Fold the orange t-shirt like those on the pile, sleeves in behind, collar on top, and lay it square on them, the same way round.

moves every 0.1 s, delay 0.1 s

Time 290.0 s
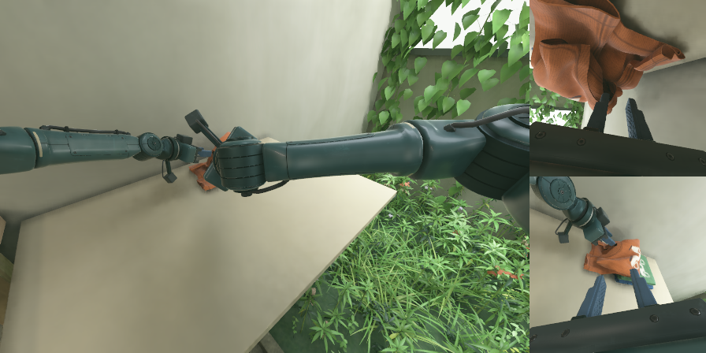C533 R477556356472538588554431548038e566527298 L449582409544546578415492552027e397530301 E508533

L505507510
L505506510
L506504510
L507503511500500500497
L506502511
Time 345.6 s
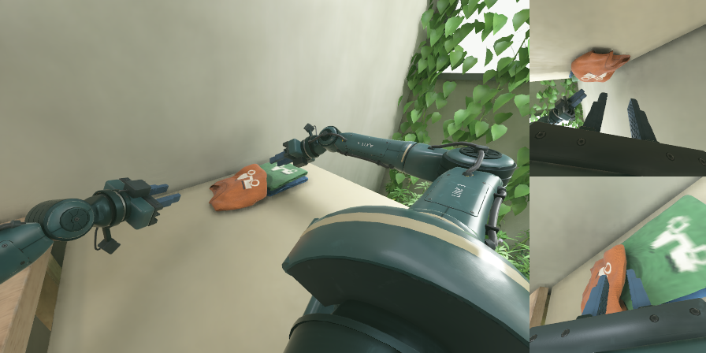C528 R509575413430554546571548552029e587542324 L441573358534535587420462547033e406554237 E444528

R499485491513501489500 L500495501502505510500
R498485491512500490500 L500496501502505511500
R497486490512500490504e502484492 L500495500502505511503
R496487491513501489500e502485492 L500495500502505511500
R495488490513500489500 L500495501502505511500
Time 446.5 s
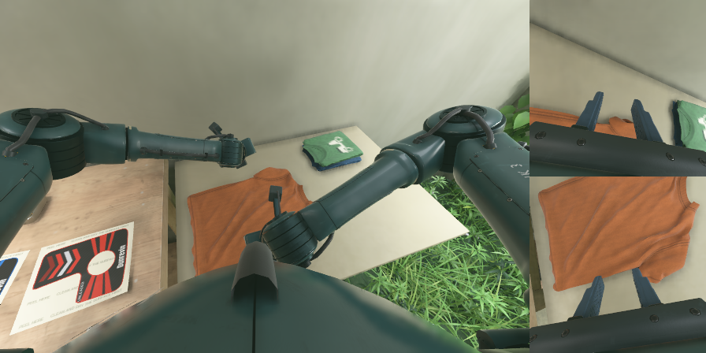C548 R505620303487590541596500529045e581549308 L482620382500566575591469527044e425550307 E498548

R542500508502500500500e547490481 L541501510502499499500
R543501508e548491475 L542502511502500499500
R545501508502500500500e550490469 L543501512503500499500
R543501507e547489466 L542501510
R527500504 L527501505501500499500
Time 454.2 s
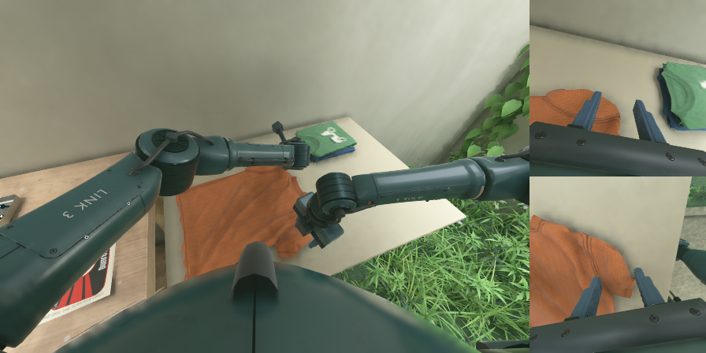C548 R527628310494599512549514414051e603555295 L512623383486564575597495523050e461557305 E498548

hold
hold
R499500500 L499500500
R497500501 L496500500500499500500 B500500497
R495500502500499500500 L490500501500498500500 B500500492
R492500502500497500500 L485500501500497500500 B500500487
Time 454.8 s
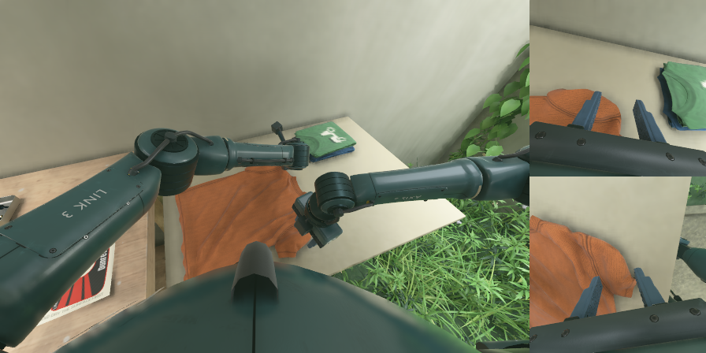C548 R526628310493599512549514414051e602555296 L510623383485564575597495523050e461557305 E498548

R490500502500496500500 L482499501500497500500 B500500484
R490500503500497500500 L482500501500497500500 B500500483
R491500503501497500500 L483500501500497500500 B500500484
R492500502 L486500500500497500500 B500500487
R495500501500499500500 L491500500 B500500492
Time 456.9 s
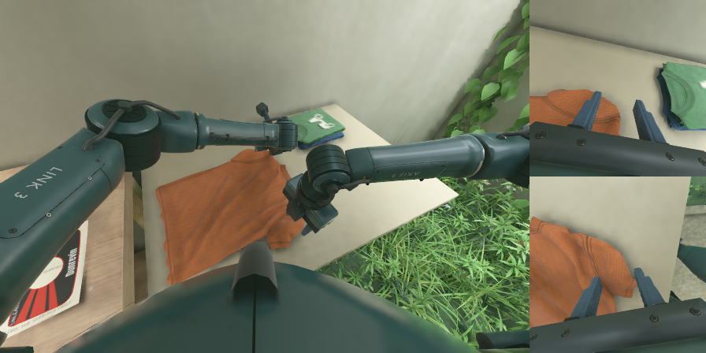C548 R520614312493599512554514417051e598550300 L500609384480564574595495530050e449547309 E498548

hold
R501505501500499500497 L502506498499499500497
R501510503 L504512496499499501495
R501512504500499500500 L505514496499499502500
R501511504 L505513496498499502497
R501510503500499500500 L504512497498499501500
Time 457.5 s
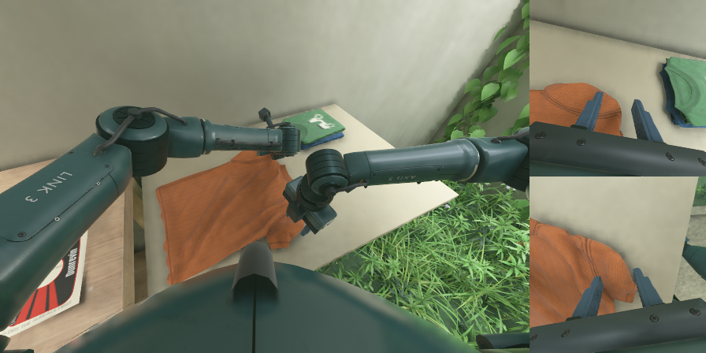C548 R520618313493599512555514418048e598551299 L501613383479565573595497531045e452550308 E498548

R500509502500499500496 L503512497498499501500
R500509501500498500500 L502511498499499501500
R500508501 L501509499499499501500
R500507501 L501509499499499501500
R500507500 L500508500499499500497
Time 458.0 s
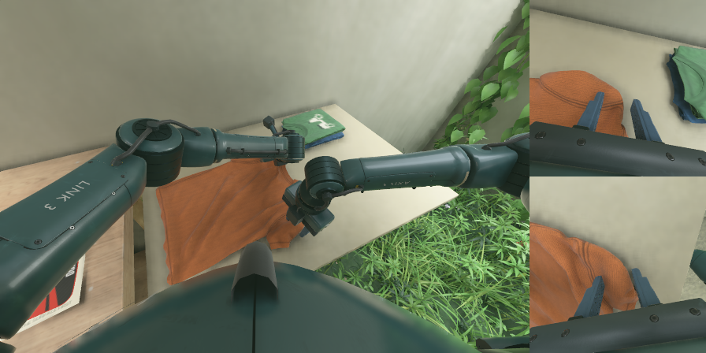C548 R521623314492599511557513419044e598554299 L502619381476567571594499533042e456554307 E498548

R500507500 L500508500500500500500
R500507500 L500507500
R500506500 L501507500
R500505500 L500506500
hold
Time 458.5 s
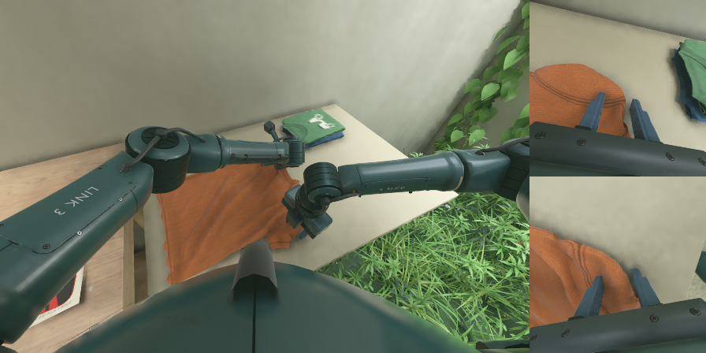C548 R521627314492599511557513419044e598556299 L503623381475567570594500533039e458557306 E498548

hold
hold
L500502500
R499503500500500501493 L500503500500500500494
R498503502 L499502500
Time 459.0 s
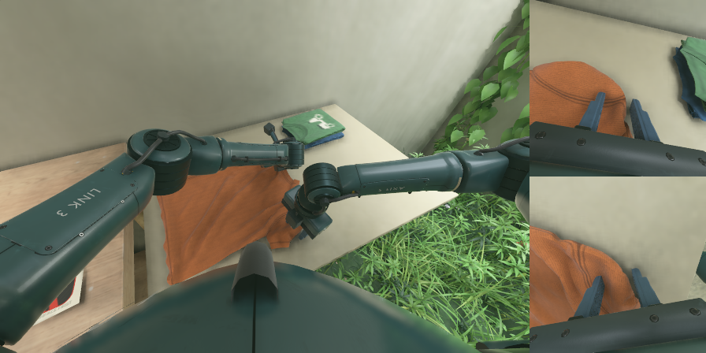C548 R521627314493599511557513419040e598556299 L502625381475567570594500533036e458558306 E498548

R496502505501500501489 L498501499500500500491
R495502507 L496501500
R496502505501500501490 L497500500500500500490
R497502504500500501490 L498500500500500500490
R497501504500500501490 L498500499500500500493
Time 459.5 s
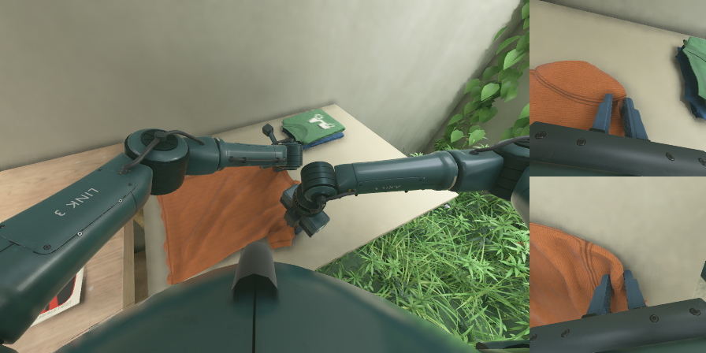C548 R520627315493599511557513419020e596556300 L501625381475567570594500533017e457558306 E498548

R497501504 L497500499
R497501503501500500497 L497500500500500500492
R498501503 L498500500
R498501503500500500495 L499500499500500500495
L499500499
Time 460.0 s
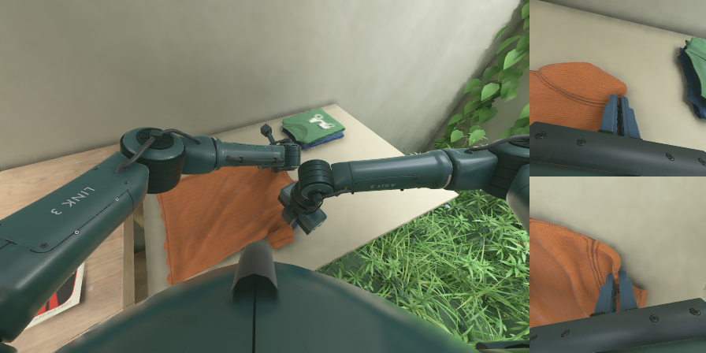C548 R519627317492599512557514419005e595557300 L500625380475567570594500533003e455557307 E498548

R499501501 L499500500
hold
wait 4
R501495499 L500494500
R502489498e502491501 L500487501
R502486498 L500484501
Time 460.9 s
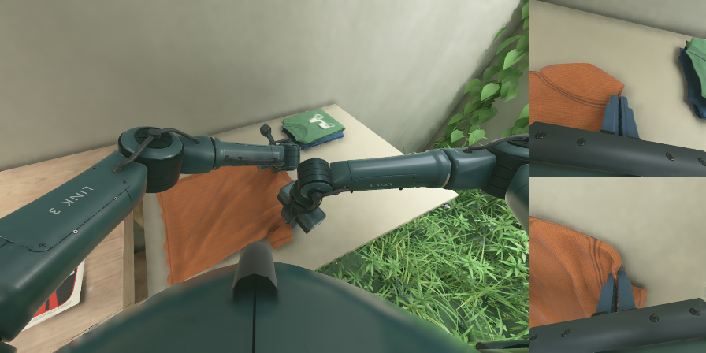C548 R518627317492599511557514419004e595556300 L500624380475567570594500533002e454557307 E498548

R502487498 L500485501
R503487498 L501484502
R503487498 L501485502e500488502
R504486498500501500500 L501485503501500498500
R504486497500502500500 L502486503502499497500
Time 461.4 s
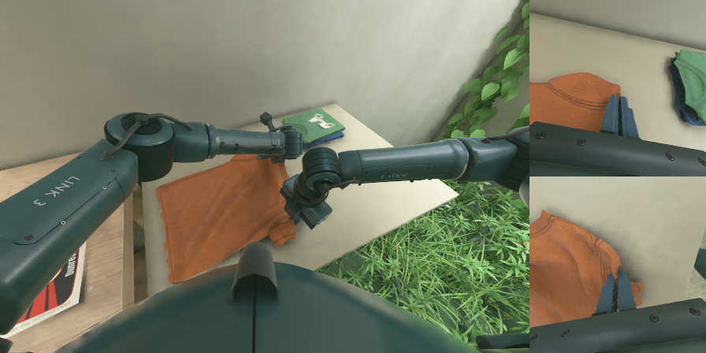C548 R520619316492599511557514419004e597552300 L500615381475567570594500533002e453551308 E498548

R505487497500503500500 L502486504503499496500
R506488497500503500500 L503485505503499496500
R507487498500503500500 L503485506503499496500
R507487498500503500500 L504486505503499496500
R508488497499503500500 L503486506504499497500
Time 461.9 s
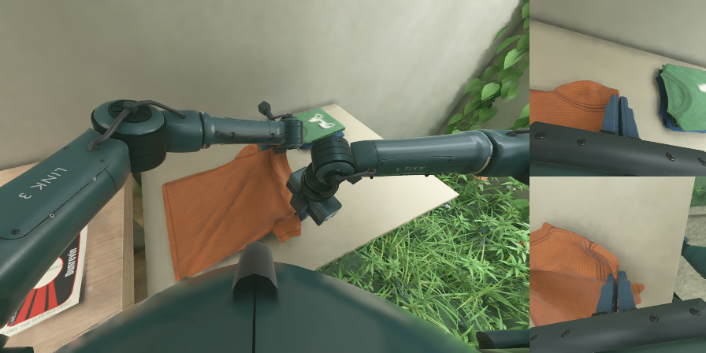C548 R523611314493599512552514416004e601547298 L502607384479565573593491535002e451547309 E498548

R509488497500503500500 L504486507504499497500
R510487497500503500500 L505487508503499496500
R511487497500503500500 L505487508503499496500
R511488497499503500500 L505487508503499496500
R510489497499503499500 L505488508503499496500
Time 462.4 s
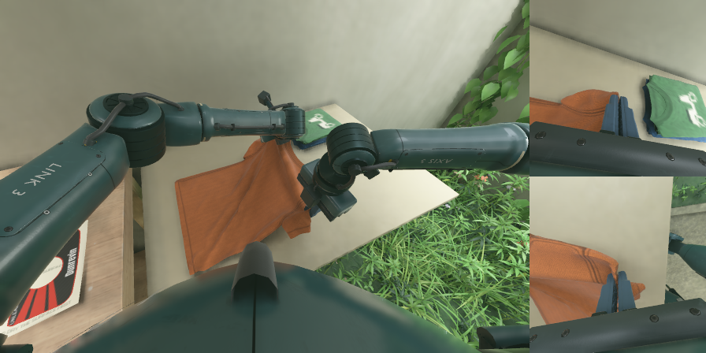C548 R528604313493599512548514413004e606544294 L504599388482561577592483536002e452545309 E498548

R507493498500502499500 L502492506
R502498498500501500500 L500497503501500499500
hold
L499500501501500500500
hold
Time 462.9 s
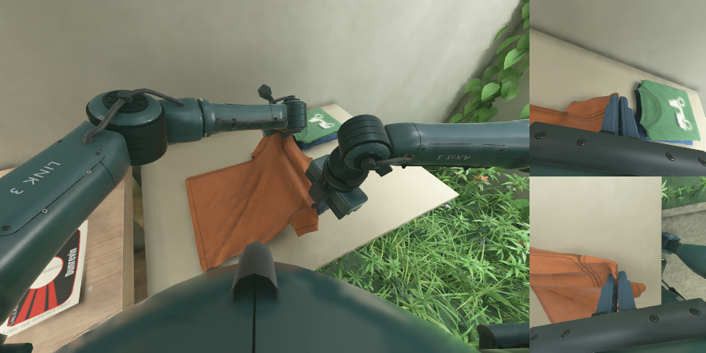C548 R530601312494599513545514412004e608543293 L505597389483561578591479536002e452544309 E498548

hold
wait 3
R496498507e497494504 L494495507501500501500
R493496514e490494508 L490489514503499501500
R492496515 L489489516503499501500
R494498511 L492492513503499501500
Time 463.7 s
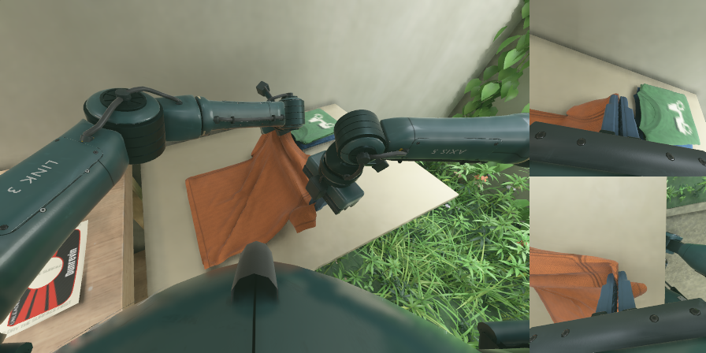C548 R529601315494599513546514412004e606542295 L503594392482559579591479536002e452543309 E498548

R496499508 L494494509503499501500
R498500505 L497498506503500501500
R500502501 L500503503503500500500
R503505497 L504507499502500499500
R508509494500501500500 L508512496501500498500
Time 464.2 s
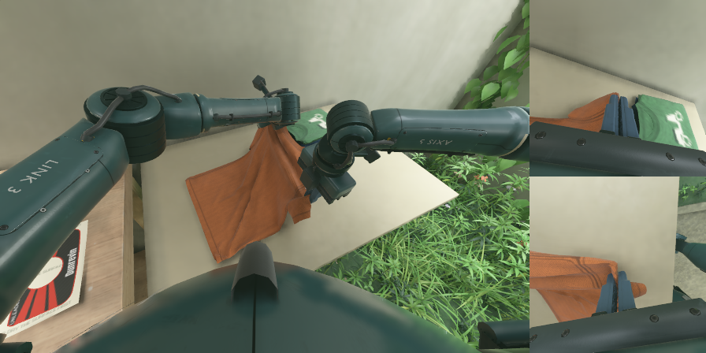C548 R527600319494599513546514412004e604542296 L501593396481555582591478536002e452544309 E498548

R511512493 L510517494501500498500
R512513492499501500500 L512520494501500498500
R513514491 L513520493501500497500
R514514490500501500500 L513519493501500497500
R515514490501501500500 L514519492501500496500e511509497
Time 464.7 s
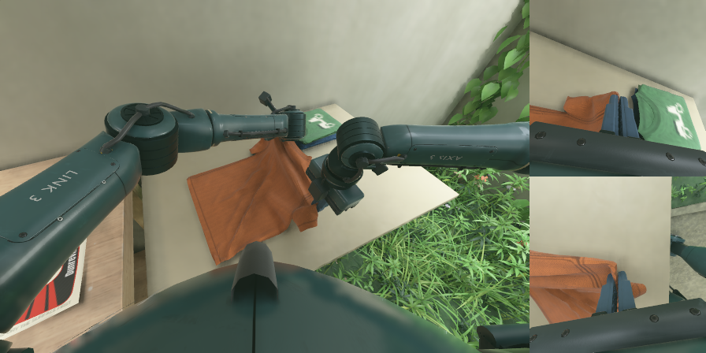C548 R532606316494599513544514411004e608545292 L506601393483554582590474535002e456549308 E498548

R515514489501501500500 L515519491501500496500
R515514489501501501500 L515519490501500496500
R515514489 L514518491501500496500
R515514489501501501500 L514517492501500496500
R513513491 L512515493
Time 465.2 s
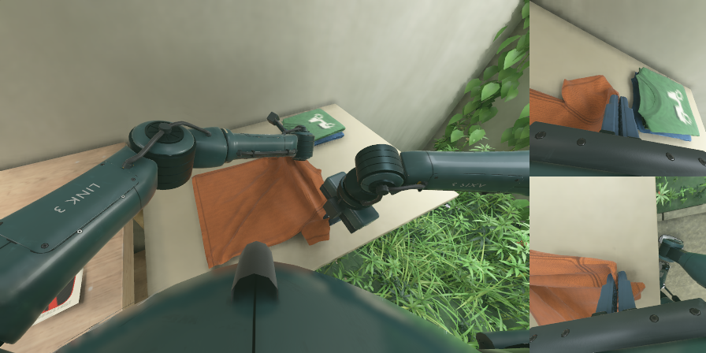C548 R540613311493599515543517411004e616548284 L514611388487554583588468535002e461555306 E498548

R511512491 L510515493501500498500
R510511492500500500500 L509514494
R510510493501500500500 L508513495500500499500
R509510493501500501500 L508511494
R508509493 L506511495500500499500
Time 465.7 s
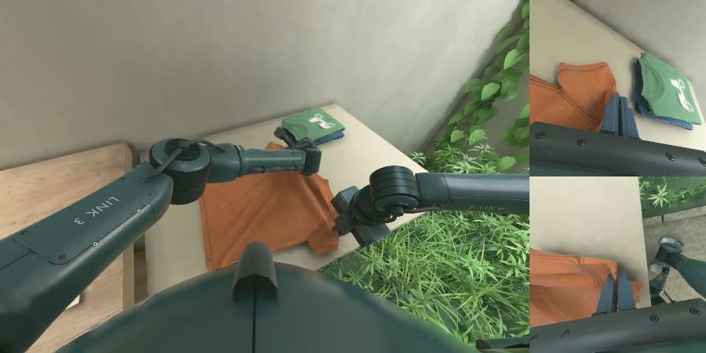C548 R546619307492598517542519411004e621550277 L520619384489554583587464534002e466560303 E498548

R507509494501500500500 L506510496500501498500
R506508495501500500500 L505509496
R504505496 L503505498500500499500
hold
hold
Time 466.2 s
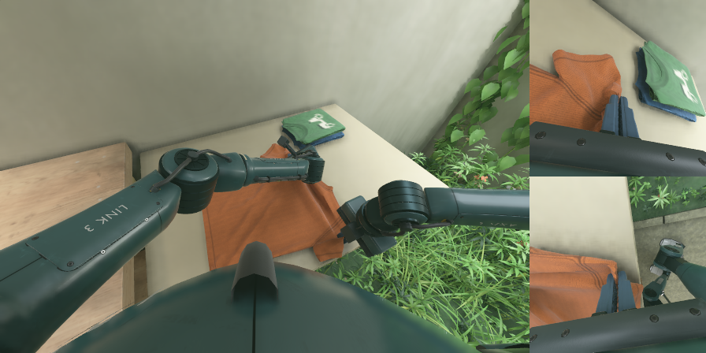C548 R549623305491598519542521412004e623551272 L523623382491554583586463534002e468563301 E498548

hold
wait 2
L499500501500500500514
L499500501500500500507
R500500499
hold
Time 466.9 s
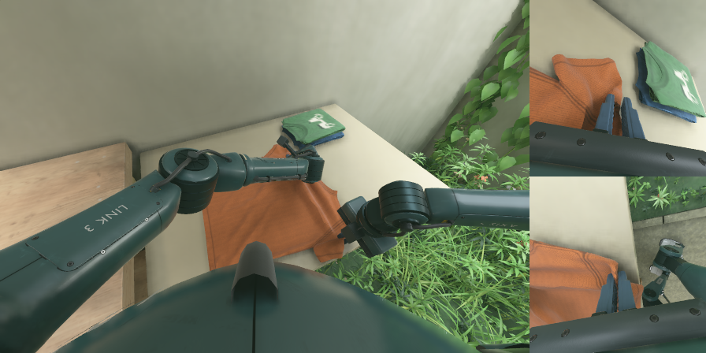C548 R549623304491598519542521412004e623551272 L523623382491555583586463534012e468563301 E498548

hold
hold
L501500500500500500510
hold
L502499500500500500515
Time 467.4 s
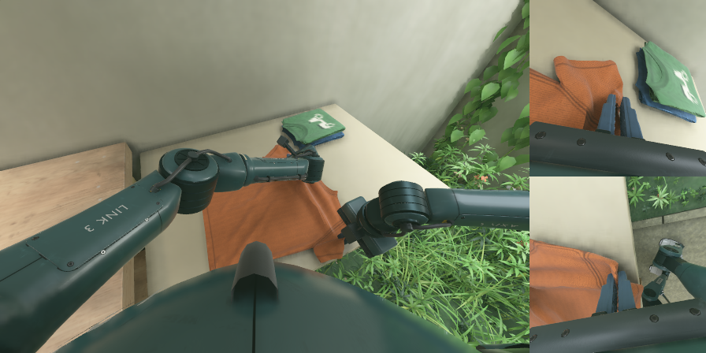C548 R549623304491598519542520412004e623551272 L523623382491555583586462534013e469563301 E498548

L502498500
L503496501500500501503
L505493502
L507489501499500502503
L506486501499500502500
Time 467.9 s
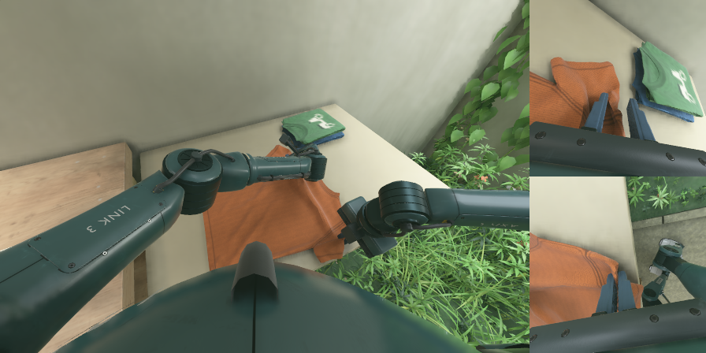C548 R549623304491598519542520412004e623551272 L524622382490555583587463534031e470563300 E498548

L503482499498499503504
L500478495496498503500
L495474491494497503503
L490472489493496504500e489477509
L488473488493495504503e491476508
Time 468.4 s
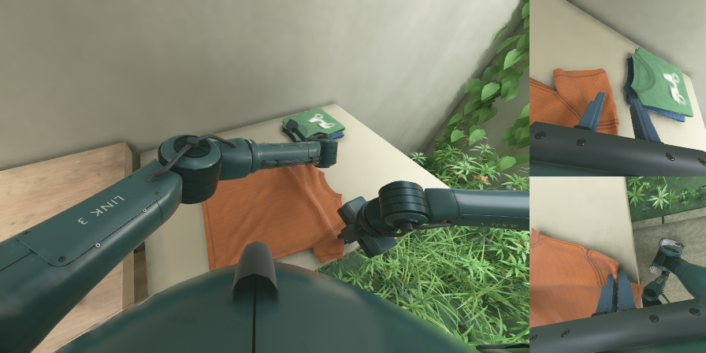C548 R549623304491598519542520412004e623551272 L525611381485559579587470538041e470556302 E498548

L487475486493495504500e490480507
Re501496501 L485480483493494502500
L483485479493490499500
L479489475492487497500
L477490470492487497500
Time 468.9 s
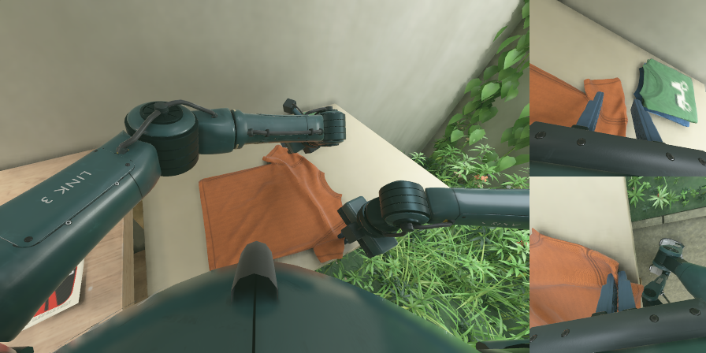C548 R549623304491598519542521412004e623550272 L517598370473569567582479554044e462545307 E498548

L474491466492487496500
L472492463492486496500
L470493461492486497500
L471494460492486497500e473492503
Re500500500 L471495460492486496500e475481502
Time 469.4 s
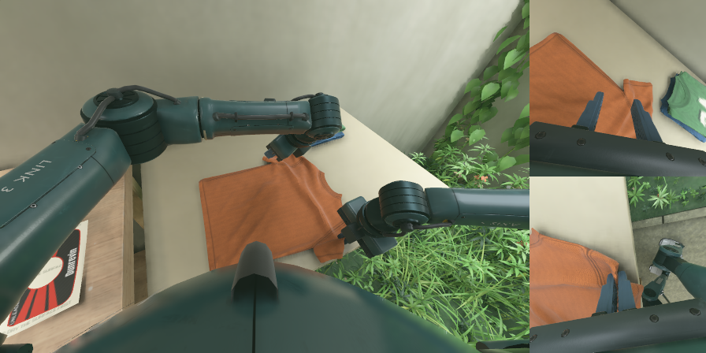C548 R549623304491598519542520412004e623550272 L502594351464579549565484574044e447542310 E498548

L472495460492486497500e476472500
L474497461492486497503e481474499
L477499464491486497500e483477498
L480501467493486496500e482476496
L483503470497487495500e485477495
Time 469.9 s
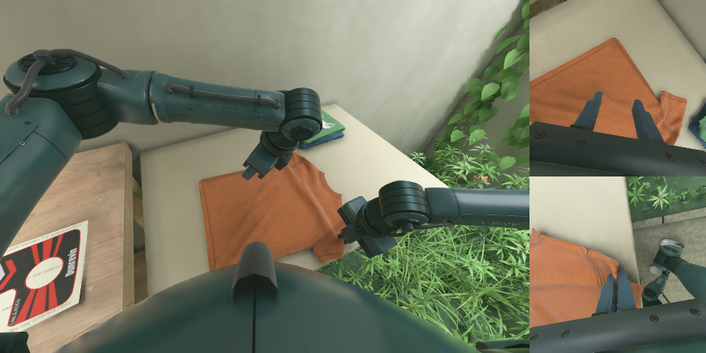C548 R549624304491598519542521412004e623550272 L490592333460587530546491588047e438532309 E498548

L485503472499488495500e485482495
L485504474500488495500e483493497
L485507474500488495500e482502498
L486508475500488495500e482505498
L487509476500489495500e483505497
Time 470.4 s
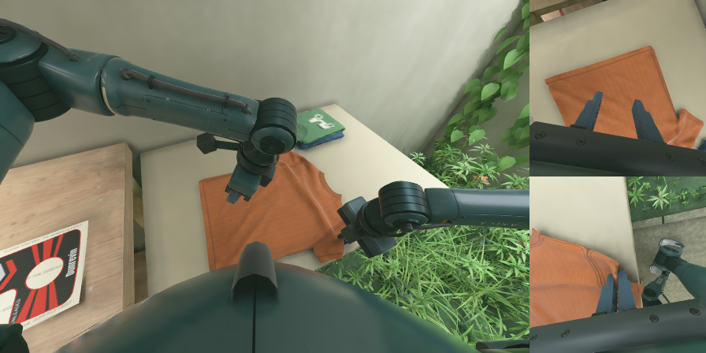C548 R549624304491598519542521412004e623550272 L481594318463591520525489596047e428525307 E498548

L488510476500489495500
L488511476500489496500
L488512477500489496500
L489515478501489495497
L491516479501489495500
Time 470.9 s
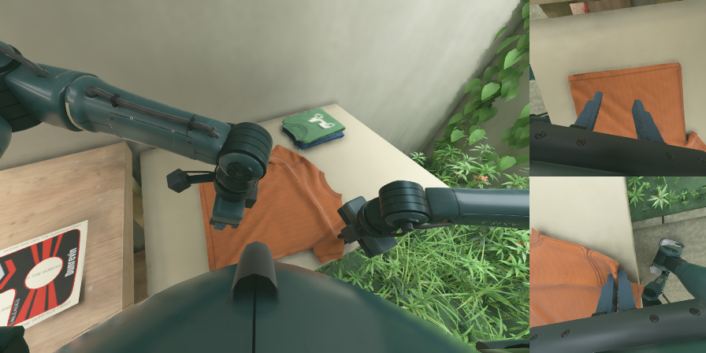C548 R549623304491598519542520412004e623550272 L474599305467594514503487599047e420528306 E498548

L492517480500489496500
L493518481500489495500
L493520482501489495500
L494521483501489495500
L496517487500492496500
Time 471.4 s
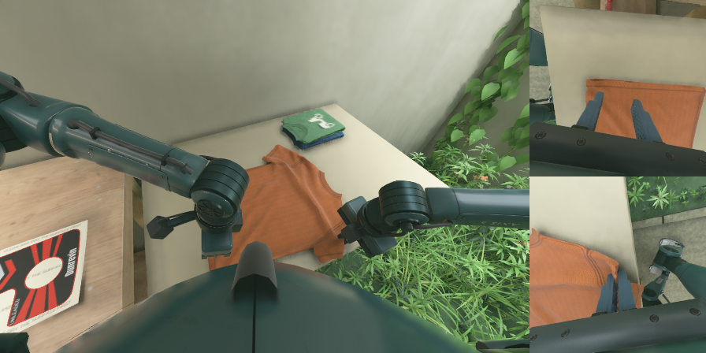C548 R549623304491598519542520412004e623550272 L470608294474596509481485597044e413535304 E498548

L498508493500496498500
L500502498500499500500
L500500500
hold
hold
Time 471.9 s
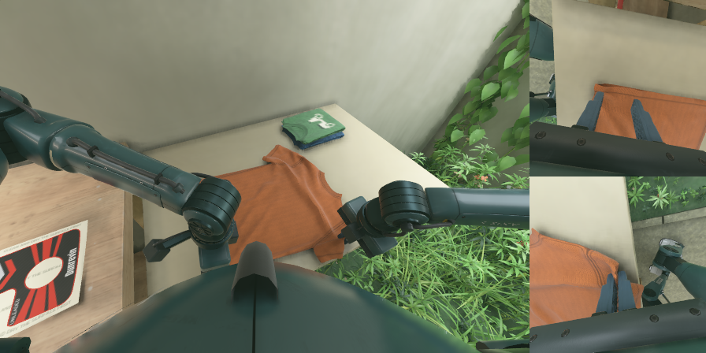C548 R549623304491598519542520412004e623550272 L468613290476597508474486595044e411539304 E498548

L503507496500499499500
L506514492
L507516491500499499500
L507515491501498499497e511509504
L506513492501498499500
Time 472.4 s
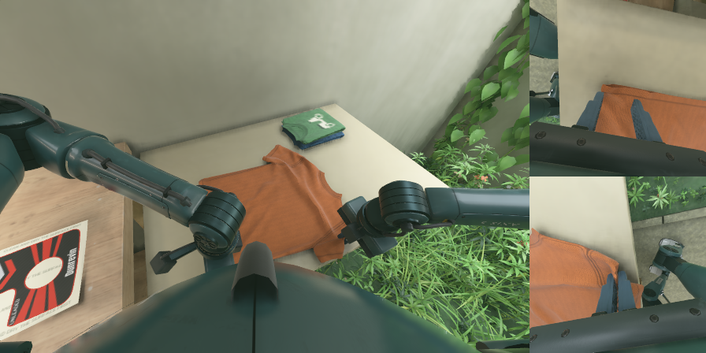C548 R549623304491598519542520412004e623550272 L471618287477597508472486595044e414543305 E498548

L505512493500499499500
L503511496500499499500
L502510497500498499500
L501509498500499499500
L501507500
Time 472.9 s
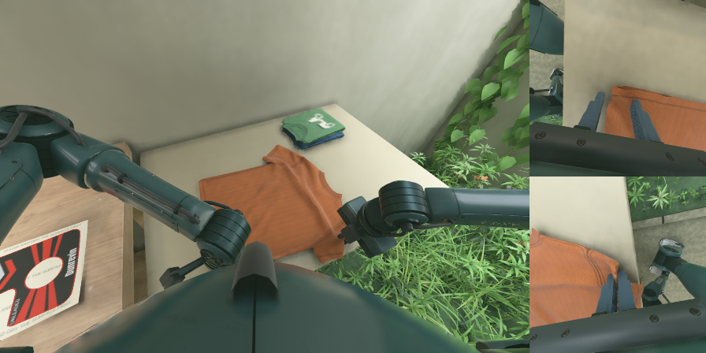C548 R549623304491598519542520412004e623550272 L473625285479597507468486594041e417547306 E498548

L500506501
L500506500
L500506500
L500505500
L500506500
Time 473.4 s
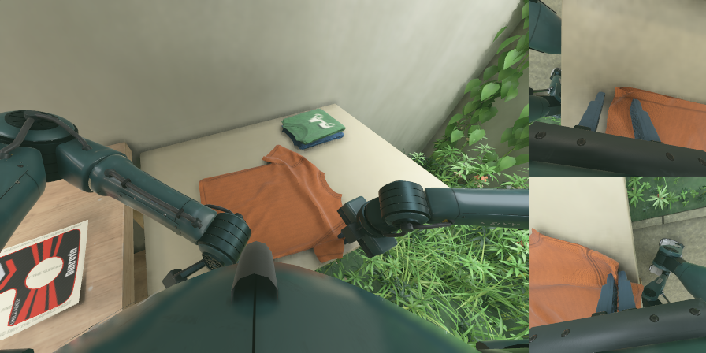C548 R549623304491598519542521412004e623550273 L473627285479598507469486594040e417549306 E498548

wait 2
L500505500
L500504500501500500493
L499504502
L498504505501499500489
L497504509
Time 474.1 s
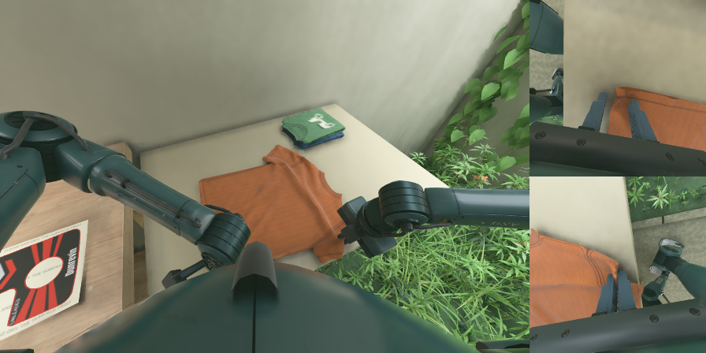C548 R549623305491598519542521412004e623550273 L473627284480598506469488594029e416550306 E498548

L497503510502499501492
L496503510
L497503508502500501490
L497503508502500501490
L497502507502500501495
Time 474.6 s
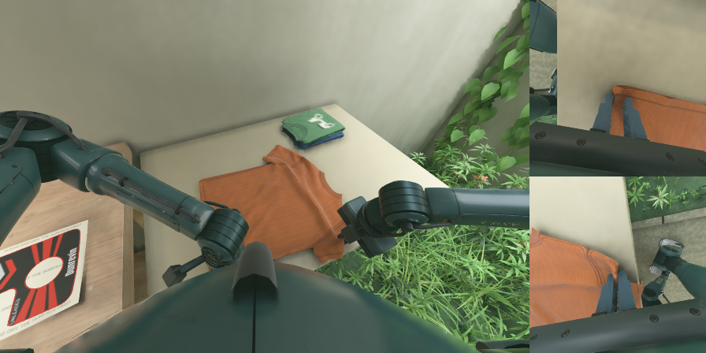C548 R549623304491598519542521412004e623550273 L472627287480598506469488594013e415549305 E498548

L497502507
L498502505501499500495
L498502504
L499502503500500500500
hold
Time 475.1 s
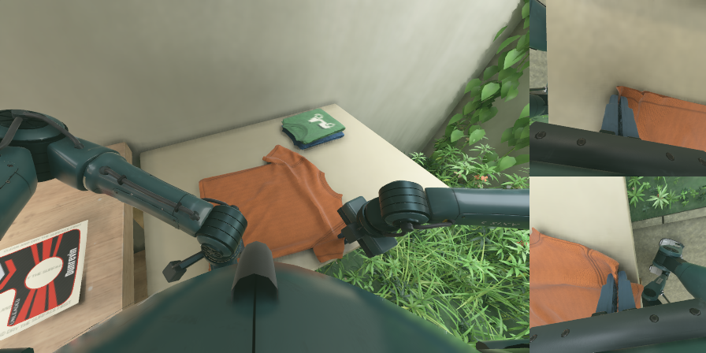C548 R549623304491598519542521412004e623550272 L471627289480598508468486594002e415548305 E498548

L499502501
hold
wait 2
R500496501499501500500 L497500499
R501492502498501499500 L495497498499500500500
R501490503497502499500 L494495497498500500500
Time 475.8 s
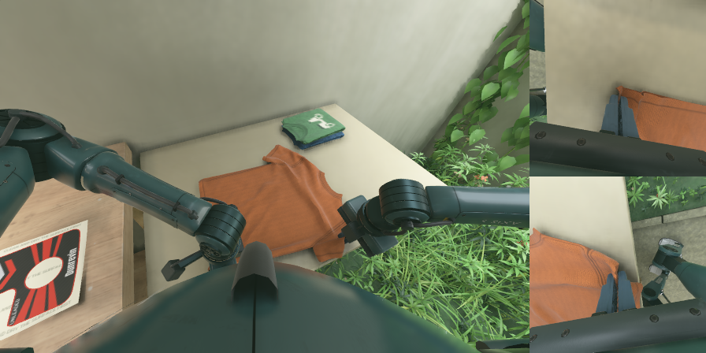C548 R549622305492598518541520411004e623549272 L471627289480598508469486594002e414548305 E498548

R500490503497502499500 L495493498498500500500
R500489504498502498500 L496492498
R500489505497502498500 L498492499498500499500
R499487507495502498500 L498492501496500499500
R499484509494501497500 L498491503495500499500
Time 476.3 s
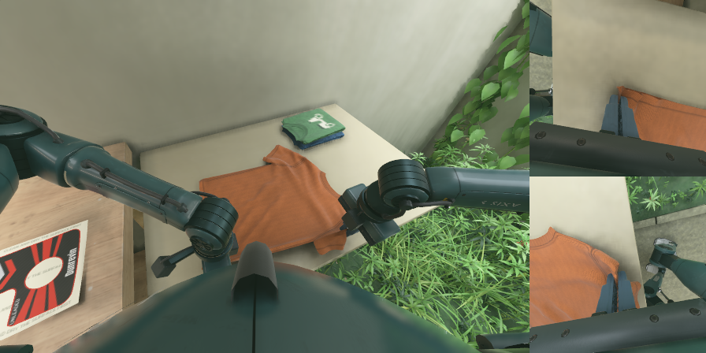C548 R549616307495599512539513409004e622547275 L469623288481598504468490594002e410546303 E498548

R497482512493501496500 L498490505494500498500
R495482515493502497500 L497489506494500498500
R494486517493502497500 L496491507494500498500
R494490517493502497500 L496493509494500498500
R493495519493502497500 L496495510494500498500
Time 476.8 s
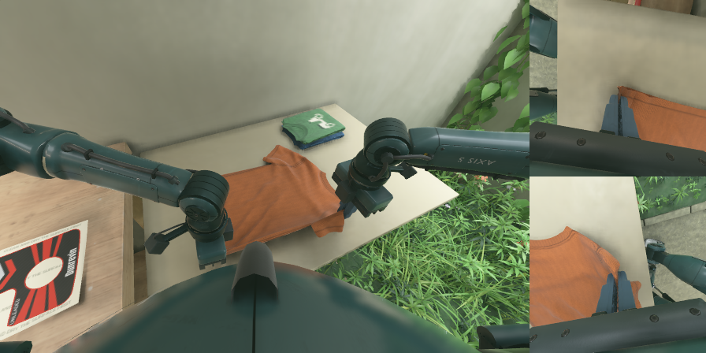C548 R547607314500600499537499407004e616544284 L467618291484598493468502595002e405542301 E498548

R493499520492501496500 L496497510493500498500e492495496
R493501522492501496500 L496498511493500497500
R493501523492502497500 L495498511493500497500
R493502522492502497500 L496499511493500498500
R493502521493502497500 L496499511492500498500
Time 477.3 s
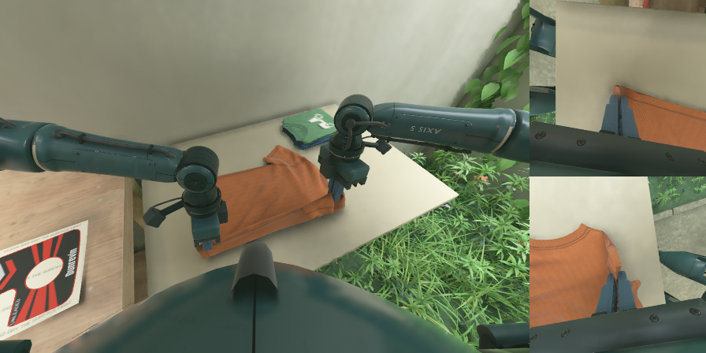C548 R543607325505599484534483407004e605544295 L465616297489597481469515594002e400541298 E498548

R493504520493501497500 L496501510492500498500
R494506518493501497500 L496502509493500498500
R495509517493501497500 L496503509493500498500
R495512517494500497500 L497505508493500497500
R495515515494500497500 L497508508493500497500
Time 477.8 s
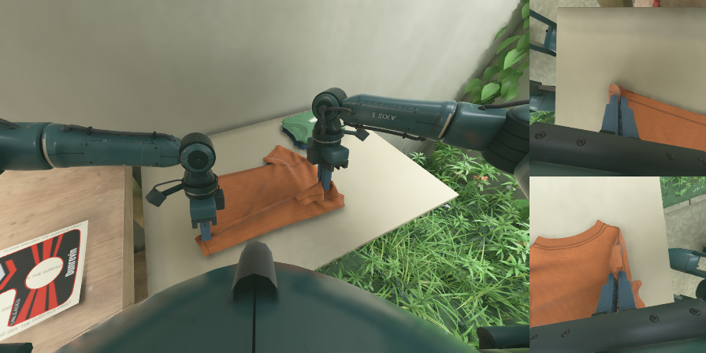C548 R540610336509595470531469410004e592546303 L463617302493594467470529591002e399543297 E498548

R495517514493501497500 L496509508493500498500
R496519514493501497500 L497510508493500498500
R496518512494500497500 L497510507494500498500
R498512507497500498500 L498506504496500499500
R500504502499500499500
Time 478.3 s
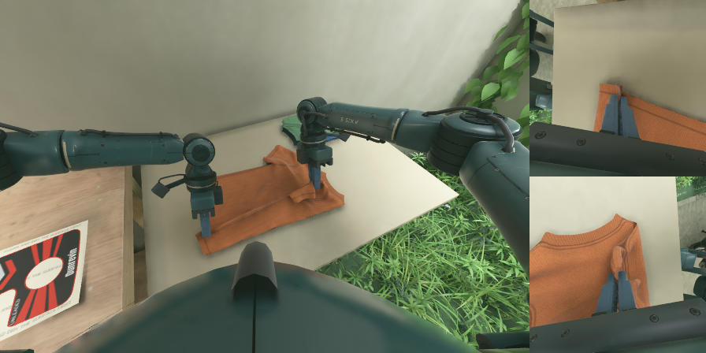C548 R537619342514590458528456415004e576552309 L462622306497589455471542586002e401549298 E498548

hold
L500500500
hold
hold
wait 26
R501501498498500499500 L499501503498500499500
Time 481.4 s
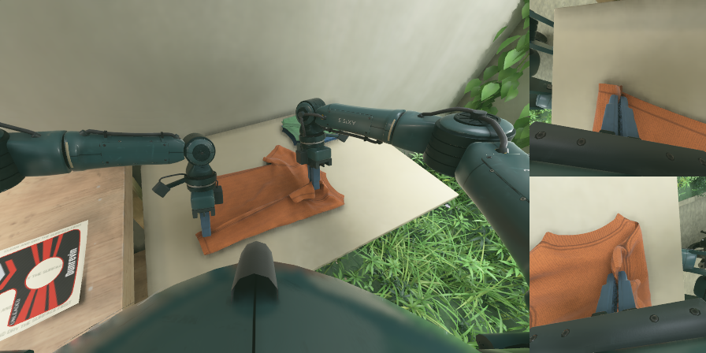C548 R537619343514590458528456415004e576552309 L462622306497589455471542586002e401549298 E498548

R502503496495500498500 L498502507496500498500
R502503495494500498500 L498502508495500498500
R502502495494500498500 L498501507495500498500
R502502496495500498500 L498501506495500499500
R501502496495500498500 L498501505495500499500
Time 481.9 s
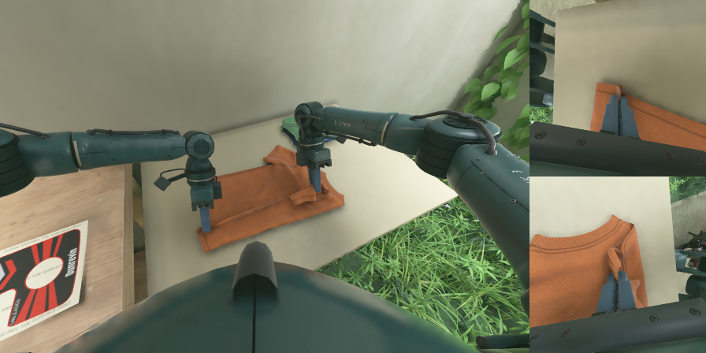C548 R538620341516586451527448419004e573554310 L461623310500586449472549583002e402550298 E498548

R501501497494500497500 L498501504495501498500
R501500498494500498514 L499500503495500498515
R500500499496500499508 L499500502496500499510
R500501500498500499513 L500500501497500500519
L500500501498500499500
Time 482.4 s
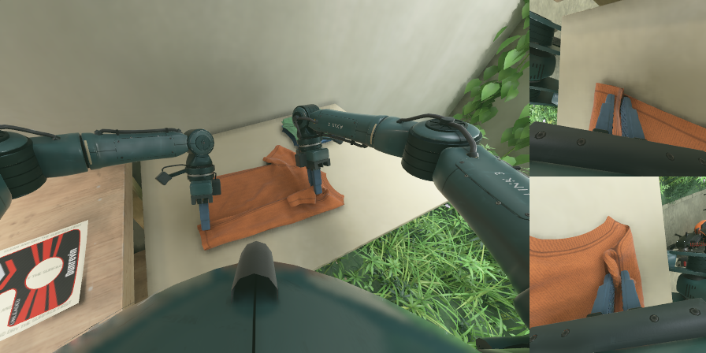C548 R538620339518581444525441423012e569556310 L460623311501581442474557578012e404553299 E498548

R499500502500499499511 L499500502498500499511
R497499508501500500500 L497499506500500500500
R495498513502500501503 L497497510501500501503
R494496517503500501500 L495495514502500501500e503492503
R493495519504500501500 L495494516503500501500
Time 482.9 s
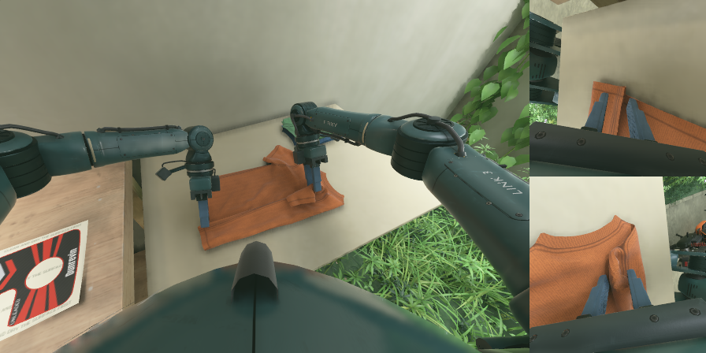C548 R537620343518581445526442423030e564556311 L459622315502581441474558577030e405553300 E498548

R493493518507500503500 L495492515506500502500
R493492515511500504503 L496491513509500503503
R495488514512500504500 L497487512511500503500
R494484514512500504500 L497484512510500504500
R494480513512500504500 L496481512510500504500
